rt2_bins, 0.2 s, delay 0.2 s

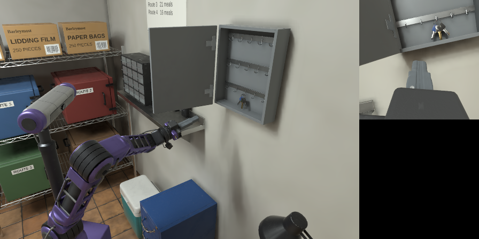R 413 468 1276, 74 63 24, 67 -68 -30, 0. Camera 555 -508 1731, -20 88 -42, 98 21 -1

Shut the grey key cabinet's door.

0 101 141 126 128 107 108 255
